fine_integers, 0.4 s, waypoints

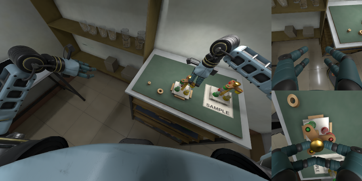R 475 -307 133, 1 2 -100, 87 -50 0, 20, tips 19 -18 108, 19 19 109, -19 4 100, -19 -6 101. L 461 277 203, 58 -34 -75, -50 -86 0, 43, tips 19 29 131, 19 -30 131, -19 -29 131, -19 29 131. Base. Camera 123 4 553, 54 3 -84, 6 -100 0
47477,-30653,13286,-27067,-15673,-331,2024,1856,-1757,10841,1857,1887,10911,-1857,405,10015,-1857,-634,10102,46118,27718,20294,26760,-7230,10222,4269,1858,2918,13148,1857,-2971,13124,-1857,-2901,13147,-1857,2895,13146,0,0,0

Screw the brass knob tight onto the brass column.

46531,-28953,13354,-31170,552,-52,548,1856,-725,10329,1857,345,9967,-1857,440,10258,-1857,-652,10216,46112,27725,20291,26761,-7229,10229,4231,1858,2977,13143,1857,-2949,13124,-1857,-2910,13141,-1857,2904,13140,-6,-2,2
